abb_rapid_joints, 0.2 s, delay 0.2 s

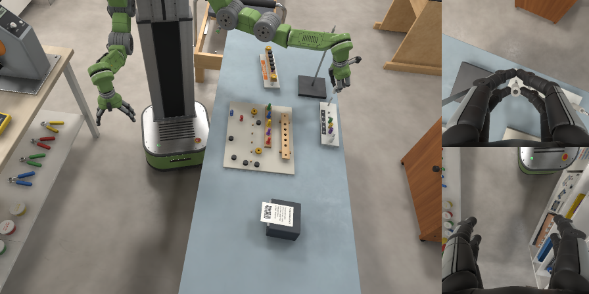R joints 11 -31 71 72 119 149 18, 421 -263 63, 0 0 -100, 0 100 0, 126, tips 18 -74 147, 18 74 147, -18 74 147, -18 -74 147. L joints 52 39 39 25 134 106 -84, 439 743 142, -1 34 -94, 100 5 0, 0, tips 18 8 146, 18 -5 146, -18 -14 147, -18 15 147. Torso joints 689. Base. Camera 1382 -35 1143, -56 15 -82, 18 98 5
T_ROB_R: MoveAbsJ [11.2,-30.5,71.3,72.5,119.0,149.1,17.8], vmax, fine, tool0;
T_ROB_R: g_MoveTo 126.1;
T_ROB_R: Set_thumb [18.4,-73.9,146.7];
T_ROB_R: Set_index [18.4,73.7,146.7];
T_ROB_R: Set_middle [-18.4,73.7,146.7];
T_ROB_R: Set_ring [-18.4,-73.7,146.7];
T_ROB_L: MoveAbsJ [51.7,39.1,39.0,24.8,133.5,105.8,-83.7], vmax, fine, tool0;
T_ROB_L: g_MoveTo 0.0;
T_ROB_L: Set_thumb [18.3,7.7,146.1];
T_ROB_L: Set_index [18.4,-5.4,146.0];
T_ROB_L: Set_middle [-18.4,-13.8,146.6];
T_ROB_L: Set_ring [-18.4,15.3,146.9];
Set_torso [689.5];
Set_base [0.0,0.0,0.0];

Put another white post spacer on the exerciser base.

T_ROB_R: Set_index [18.4,73.6,146.7];
T_ROB_R: Set_middle [-18.4,73.6,146.7];
T_ROB_R: Set_ring [-18.4,-73.6,146.7];
T_ROB_L: Set_thumb [18.3,5.3,145.2];
T_ROB_L: Set_index [18.4,-1.8,144.7];
T_ROB_L: Set_middle [-18.4,-8.2,145.2];
T_ROB_L: Set_ring [-18.4,9.8,145.2];
Set_base [0.4,0.0,0.0];
